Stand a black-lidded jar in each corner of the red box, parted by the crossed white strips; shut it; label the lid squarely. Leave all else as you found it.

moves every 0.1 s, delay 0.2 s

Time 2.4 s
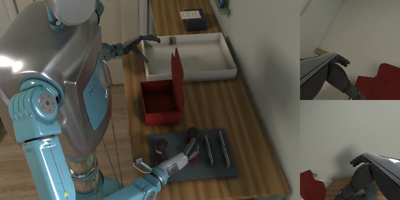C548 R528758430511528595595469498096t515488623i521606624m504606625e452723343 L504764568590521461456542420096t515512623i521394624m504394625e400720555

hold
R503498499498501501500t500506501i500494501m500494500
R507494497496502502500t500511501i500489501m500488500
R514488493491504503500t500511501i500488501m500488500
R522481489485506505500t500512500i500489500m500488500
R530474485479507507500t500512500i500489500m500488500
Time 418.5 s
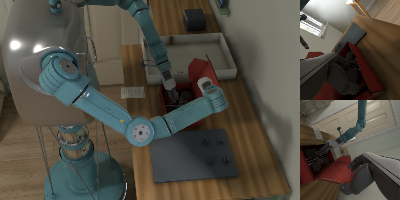C548 R561757494532585542463471588053t515513624i521580626m504580625e494732425 L527801531523596514465495593045t516488624i521426625m504428625e476717600

L500505500
L500502500
hold
hold
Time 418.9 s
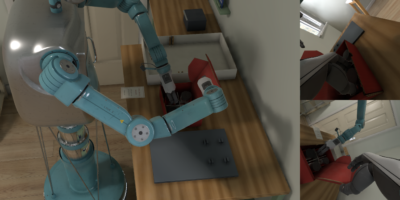C548 R561757494532585542463471588053t515513624i521580626m504580625e494732425 L527803531523596514465495593045t516488624i521426625m504428625e476718599

L500501500t500491499i500505499m500504499
Lt500501500i500501500m500501500
Li500499500m500499500
Lt500501500i500498500m500498500
Lt500501500i500498500m500497500
Lt500502500i500497500m500497500
Li500498500
Lt500499500i500496500m500496500
L500498500t500497500i500498500m500496500
L500495500t500496500
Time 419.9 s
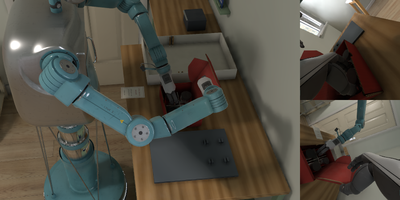C548 R561757494532585542463471588053t515513624i521580626m504580625e494732425 L527804531523596514465495593053t515491624i521422626m504424625e476718599

L501488501
L500479501t500497500e503484506
L501469502499501499500
L502461504498502499500
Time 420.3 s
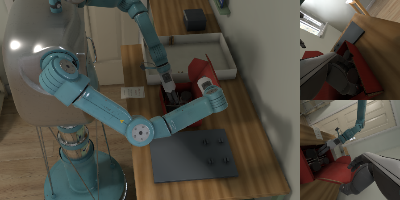C548 R561757494532585542463471588053t515513624i521580626m504580625e494732425 L527800532523596514464495593052t516488624i521421626m504420625e476715601

L505457510497504497500
L509455517495507496500
L513459522493510495500
L516464524491510494500e483488523
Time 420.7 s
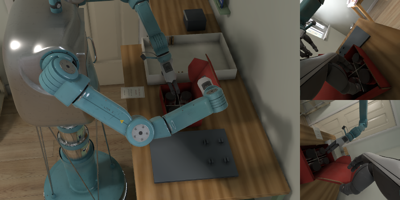C548 R561757494532585542463471588053t515513624i521580626m504580625e494732425 L529782535528596508470501595051t516487625i521421626m504420625e475703608

L518469525491510493500e477513524
L521470527491512492500e476527520
L527468529490514491500e484527510
L529471527489513491500e493522501
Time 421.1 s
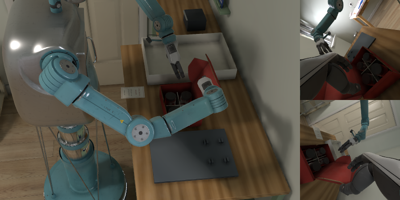C548 R561757494532585542463471588053t515513624i521580626m504580625e494732425 L535769544535593494483513598051t516487625i521421626m504420625e467704617

L527478522490512492500
L522487515493508494500
L515494508496505496500
L508498503
